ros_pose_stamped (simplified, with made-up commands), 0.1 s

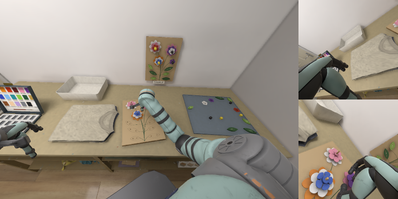R 512 -235 95, 0 0 -100, 96 -29 0, 17, tips 14 19 90, 14 60 92, 5 37 62. L 419 207 253, 0 0 -100, -100 0 0, 81, tips 13 10 103, 18 -89 104, 3 -90 105. Base. Head -30 40. Camera 114 -42 606, 60 -38 -70, -50 -87 5
right_pose: {position: {x: 0.5117, y: -0.2347, z: 0.0951}, orientation: {x: -0.804, y: -0.594, z: -0.002, w: 0.001}}
right_gripper: {position: 0.0170}
right_thumb: {thumb_x: 0.0144, thumb_y: 0.0187, thumb_z: 0.0905}
right_index: {index_x: 0.0142, index_y: 0.0598, index_z: 0.0915}
right_middle: {middle_x: 0.0054, middle_y: 0.0369, middle_z: 0.0618}
left_pose: {position: {x: 0.4193, y: 0.2065, z: 0.2527}, orientation: {x: 0.707, y: -0.707, z: -0.001, w: 0.001}}
left_gripper: {position: 0.0806}
left_thumb: {thumb_x: 0.0128, thumb_y: 0.0103, thumb_z: 0.1033}
left_index: {index_x: 0.0178, index_y: -0.0891, index_z: 0.1043}
left_middle: {middle_x: 0.0034, middle_y: -0.0895, middle_z: 0.1052}
base: {forward: 0.0000, left: 0.0000, turn_left: 0.000}
head: {pan: -0.522, tilt: 0.699}

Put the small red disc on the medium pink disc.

right_pose: {position: {x: 0.5118, y: -0.2332, z: 0.0947}, orientation: {x: -0.804, y: -0.594, z: -0.001, w: 0.001}}
right_gripper: {position: 0.0172}
right_thumb: {thumb_x: 0.0144, thumb_y: 0.0186, thumb_z: 0.0905}
right_index: {index_x: 0.0142, index_y: 0.0601, index_z: 0.0915}
right_middle: {middle_x: 0.0054, middle_y: 0.0369, middle_z: 0.0617}
left_pose: {position: {x: 0.4199, y: 0.2087, z: 0.2520}, orientation: {x: 0.707, y: -0.707, z: 0.000, w: 0.002}}
base: {forward: -0.0019, left: -0.0045, turn_left: -0.006}
